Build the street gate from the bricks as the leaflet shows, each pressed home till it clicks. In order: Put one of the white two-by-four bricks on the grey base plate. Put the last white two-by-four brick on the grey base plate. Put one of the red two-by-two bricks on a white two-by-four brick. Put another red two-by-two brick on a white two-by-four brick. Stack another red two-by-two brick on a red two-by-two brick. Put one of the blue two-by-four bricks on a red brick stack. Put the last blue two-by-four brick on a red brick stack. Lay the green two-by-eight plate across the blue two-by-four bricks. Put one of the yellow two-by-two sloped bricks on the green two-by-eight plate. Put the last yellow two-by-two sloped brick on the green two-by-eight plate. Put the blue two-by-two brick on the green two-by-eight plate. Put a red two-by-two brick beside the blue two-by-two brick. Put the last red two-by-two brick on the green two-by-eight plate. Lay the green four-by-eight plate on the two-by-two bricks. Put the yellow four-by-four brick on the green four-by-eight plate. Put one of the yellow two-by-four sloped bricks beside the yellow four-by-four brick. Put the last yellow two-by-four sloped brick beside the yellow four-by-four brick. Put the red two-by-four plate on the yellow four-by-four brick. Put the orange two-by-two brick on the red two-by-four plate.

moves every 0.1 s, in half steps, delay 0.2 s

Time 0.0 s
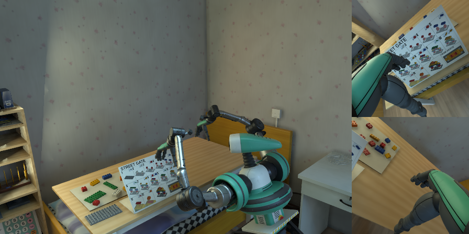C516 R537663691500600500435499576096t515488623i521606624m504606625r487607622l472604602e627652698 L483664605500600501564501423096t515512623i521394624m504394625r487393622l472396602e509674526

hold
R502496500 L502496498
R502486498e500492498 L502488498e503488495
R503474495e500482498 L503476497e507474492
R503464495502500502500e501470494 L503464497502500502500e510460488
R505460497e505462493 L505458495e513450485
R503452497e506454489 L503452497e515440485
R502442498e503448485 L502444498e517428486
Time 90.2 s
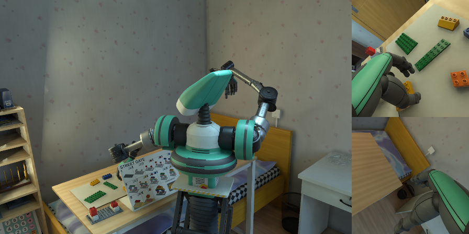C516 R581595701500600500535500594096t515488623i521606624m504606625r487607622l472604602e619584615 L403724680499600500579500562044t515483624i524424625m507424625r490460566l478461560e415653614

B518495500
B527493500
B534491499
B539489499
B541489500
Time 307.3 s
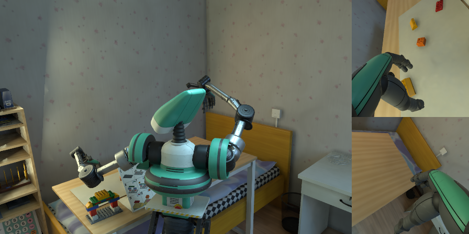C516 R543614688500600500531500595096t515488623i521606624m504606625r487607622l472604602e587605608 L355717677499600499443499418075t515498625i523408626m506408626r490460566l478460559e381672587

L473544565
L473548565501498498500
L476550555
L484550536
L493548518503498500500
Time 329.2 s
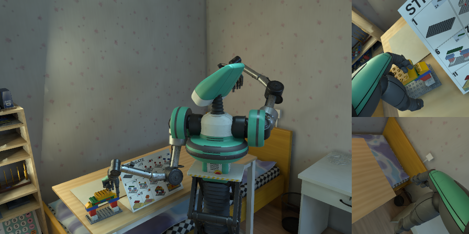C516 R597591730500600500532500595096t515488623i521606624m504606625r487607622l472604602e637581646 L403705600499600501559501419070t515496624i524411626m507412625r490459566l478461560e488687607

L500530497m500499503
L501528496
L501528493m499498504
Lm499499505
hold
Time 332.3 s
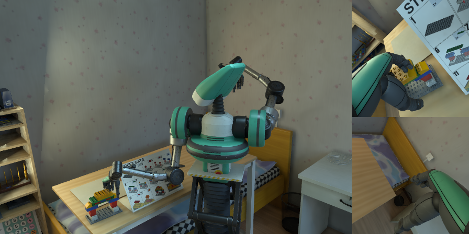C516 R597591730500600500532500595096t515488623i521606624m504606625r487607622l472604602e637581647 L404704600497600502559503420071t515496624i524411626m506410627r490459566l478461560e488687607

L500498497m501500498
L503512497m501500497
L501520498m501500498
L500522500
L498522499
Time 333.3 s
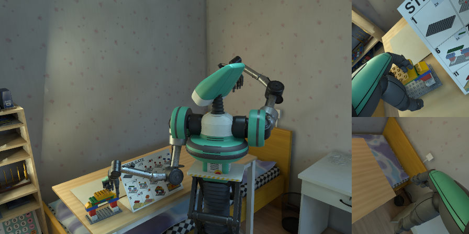C516 R598591730500600500532500595096t515488623i521606624m504606625r487607622l472604602e637581647 L403706600497600502559503419071t515496624i524411626m507411623r490459566l478461560e488687607

Lm499499504
hold
Lm499500505
hold
Lm499500505
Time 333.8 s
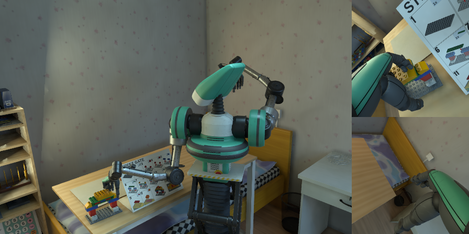C516 R598591730500600500532500595096t515488623i521606624m504606625r487607622l472604602e638581647 L403706600495600502559505419071t515496624i524411626m507410624r490459566l478461560e488687607

L500524497t500502500i500498500m498497505
L499504502
L497480507493500489500i500498500m498496504
L488464521493508492500e479488472
L481452536495518496500m500498500e474478453
L475456562498526499500m501501497e464476458
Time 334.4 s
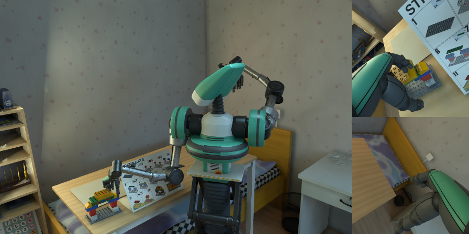C516 R596591730500600500532500595096t515488623i521606624m504606625r487607622l472604602e637581647 L403702601499600501558501418076t515498624i524408626m505407629r490459566l478461560e487687605

L467464589500530500500
L464474608501532498500
L465478613501532498500
L472482614502532501500m500500499
L481484616502532501500e451486522
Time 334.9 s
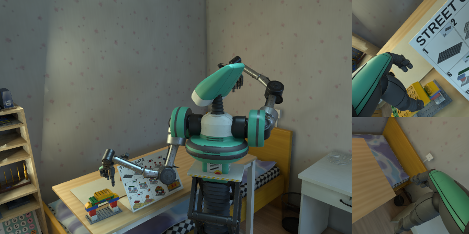C516 R597591730500600500532500595096t515488623i521606624m504606625r487607622l472604602e637581647 L394694623500600500535500406075t515498624i524408626m506408626r490459566l478461560e474682602

L494488619502534501500e456478500
L503492618502534501500e457474496
L511496617502532501500
L517500616503532500500
L523504618503532500500
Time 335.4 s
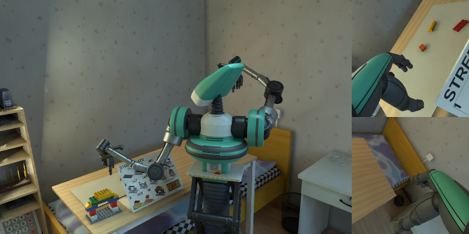C516 R597591730500600500532500595096t515488623i521606624m504606625r487607622l472604602e637581647 L392691652500600499507499400075t515498624i524408626m506408625r490459566l478461560e462677605

L527508617502532501500
L532512613502532501500
L537516610502534501500
L540522610503534500500
L543526609503532500500
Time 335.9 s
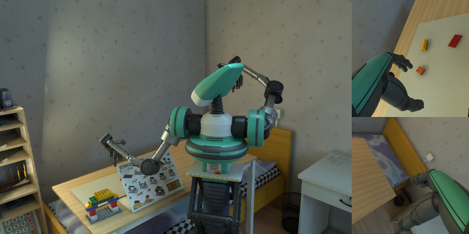C516 R597591730500600500532500595096t515488623i521606624m504606625r487607622l472604602e637581647 L398694681500600499479499402075t515498624i524408626m506408625r490459566l478461560e455675617

L545532606503532500500
L547534605502532501500
L546538602502534501500
L546540602503534500500
L545540593503530500500
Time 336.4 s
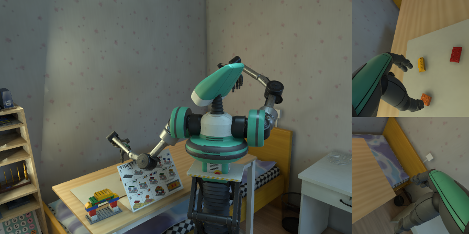C516 R597591730500600500532500595096t515488623i521606624m504606625r487607622l472604602e637581647 L407702706500600499455499411075t515498624i524408626m506408625r490459566l478461560e450672631

L540538584503528500500
L531530566503522500500
L524522550501516498500
L514510527
L505504509502504501500
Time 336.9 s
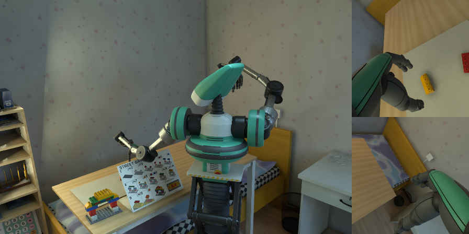C516 R597591730500600500532500595096t515488623i521606624m504606625r487607622l472604602e637581647 L416712727500600500435500424075t515498624i524408626m506408625r490459566l478461560e448667647

hold
hold
hold
Le494496495
Le479484485
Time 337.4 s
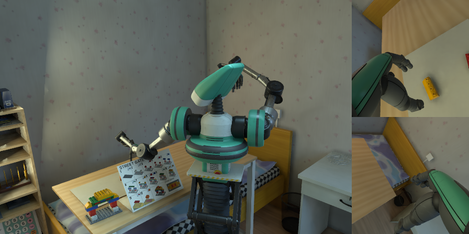C516 R597591730500600500532500595096t515488623i521606624m504606625r487607622l472604602e637581647 L416712729499600500433500426075t515498624i524408626m506408625r490459566l478461560e448667648

Le463470475
L501500498e457460473
Le460456476
L501500498500500497500e464454481
Le466452485
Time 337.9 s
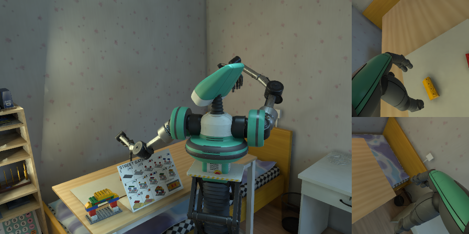C516 R597591730500600500532500595096t515488623i521606624m504606625r487607622l472604602e637581647 L416712729499600500433499425075t515498624i524408626m506408625r490459566l478461560e441660642

Le476464491
hold
hold
hold
L501524498
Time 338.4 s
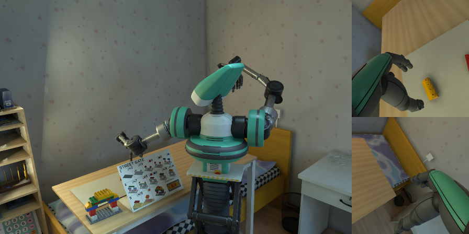C516 R597591730500600500532500595096t515488623i521606624m504606625r487607622l472604602e637581647 L416712729500600500433500425075t515498624i524408626m506408625r490459566l478461560e436653641

L503548500
L506574499
L506580502
L506580502
L503568503
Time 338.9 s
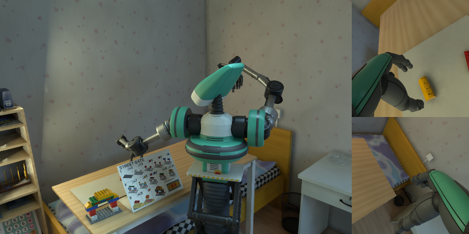C516 R597591730500600500532500595096t515488623i521606624m504606625r487607622l472604602e637581647 L417725728500600500433500425075t515498624i524408626m506408625r490459566l478461560e439657644

L502552501503500500500
L502538501
L502520501
L500506500
hold
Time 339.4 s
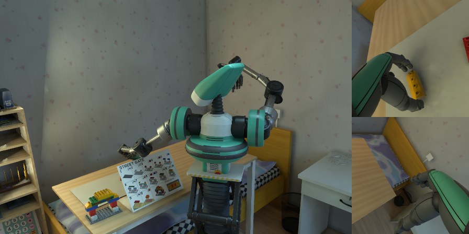C516 R597591730500600500532500595096t515488623i521606624m504606625r487607622l472604602e637581647 L417737729500600500434500425075t515498624i524408626m506408625r490459566l478461560e444661650

hold
hold
Lt500495500i500505500m500506500
Lt500489500i500510500m500511500
Lt500493500i500505500m500507500
Lt501492500i500503500m500503500r500500499l501499499
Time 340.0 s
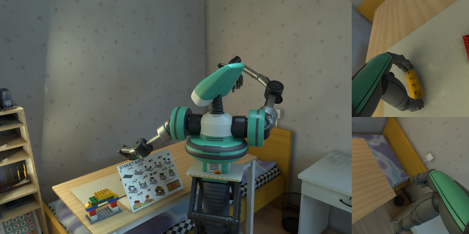C516 R597591730500600500532500595096t515488623i521606624m504606625r487607622l472604602e637581647 L417737729500600501434500425065t515493625i524413626m506413625r490459566l478461560e444661650

Lt501481499i499507500m500507499r500500497l501500497
Lt502470495i499514499m500514497l501500497
Lt502470495i499515499m500515497r500500497l501500497
Lt502469494i499518498m500518497r500500497l501500497
Lr500500497
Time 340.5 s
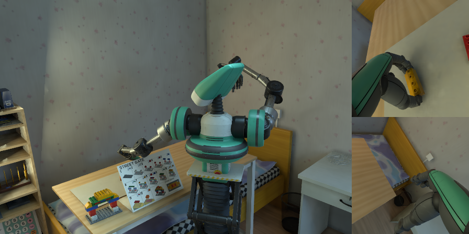C516 R597591730500600500532500595096t515488623i521606624m504606625r487607622l472604602e637581647 L417737729500600501434500425058t515488625i524415626m506415625r490460563l479461556e444661650

Lr500500497l500500498
Li499516498r500500497l500500498
L500498500t501472495m499515497l500500498
L500490500t501473495i499514499r500499497l500499498
L498480499t501474495m500514497
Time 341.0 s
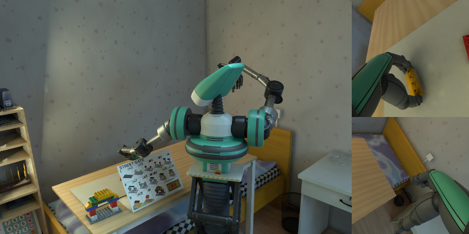C516 R597591730500600500532500595096t515488623i521606624m504606625r487607622l472604602e637581647 L417737729500600501434500425058t515489625i524416625m506416625r490460559l479461553e444661650

L498468499i499513499
L498460496500498500500t501475496r499499499l500499499e479484475
L494450485500492500500i499512499m499513498
L490440468498484499500t501476496m499512498r499499499l500499499
L481430444498476499500r500499499
